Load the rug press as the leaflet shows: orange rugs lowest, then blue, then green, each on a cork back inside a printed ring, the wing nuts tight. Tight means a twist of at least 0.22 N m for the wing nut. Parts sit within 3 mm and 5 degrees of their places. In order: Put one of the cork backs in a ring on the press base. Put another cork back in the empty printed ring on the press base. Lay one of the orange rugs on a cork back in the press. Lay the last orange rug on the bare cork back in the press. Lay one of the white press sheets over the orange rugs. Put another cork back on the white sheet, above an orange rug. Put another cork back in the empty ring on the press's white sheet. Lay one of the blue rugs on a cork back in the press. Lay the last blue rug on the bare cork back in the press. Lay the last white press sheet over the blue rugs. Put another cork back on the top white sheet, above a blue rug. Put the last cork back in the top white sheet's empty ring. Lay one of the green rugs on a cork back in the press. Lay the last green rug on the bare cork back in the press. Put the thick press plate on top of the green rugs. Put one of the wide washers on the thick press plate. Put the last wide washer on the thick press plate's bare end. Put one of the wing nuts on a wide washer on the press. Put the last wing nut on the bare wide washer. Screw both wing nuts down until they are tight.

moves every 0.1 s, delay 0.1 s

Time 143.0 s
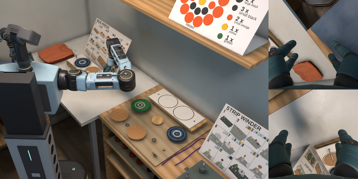C539 R480782632500600501402501478112t519434631i519566631m481566631r481434631e495738557 L330777662531595503405531503078t519547631i519453631m481453631r481547631e254735612

R557500435499512500500
R558500435499512500500
R558500435499512500500
R558500434499512500500
R558499434499512499500e476500465
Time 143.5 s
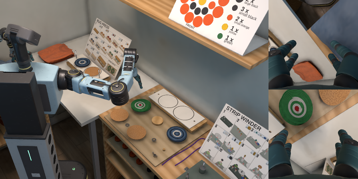C539 R505782605499600501400499495112t519434631i519566631m481566631r481434631e485736531 L330777662531595503405531503078t519547631i519453631m481453631r481547631e254735612

R558499434499512499500
R558499435499512499500
R558500435499511499500
R558500434499512499500
R558500434499512499500
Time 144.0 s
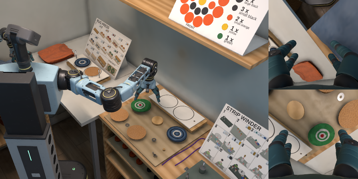C539 R530782577499600501401499512112t519434631i519566631m481566631r481434631e478736522 L330777662531595503405531503078t519547631i519453631m481453631r481547631e254735612

R558499434499512498500
R558500434499512498500
R558500434499513498500
R556504436499514499500
R548521445498511498500
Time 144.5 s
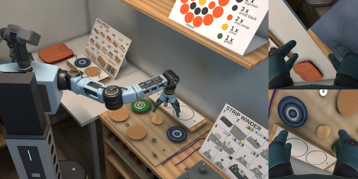C539 R555783550499600502405498530112t519434631i519566631m481566631r481434631e483736529 L330777662531595503405531503078t519547631i519453631m481453631r481547631e254735612

R538538456498507498500
R524545473
R512540486
R504525495
hold
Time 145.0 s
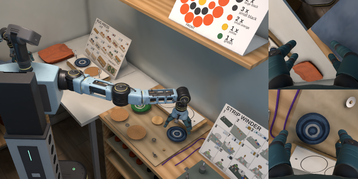C539 R566799538499600501407499536112t519434631i519566631m481566631r481434631e489742539 L330777662531595503405531503078t519547631i519453631m481453631r481547631e254735612

hold
R499500499
hold
hold
R499509498
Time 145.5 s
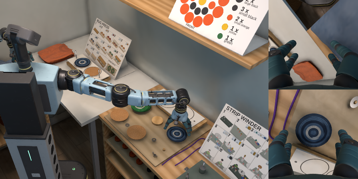C539 R566800538500600500407500536112t519434631i519566631m481566631r481434631e489743538 L330777662531595503405531503078t519547631i519453631m481453631r481547631e254735612

R498518498500501500500
R498525498
R498524499
R499516499
hold
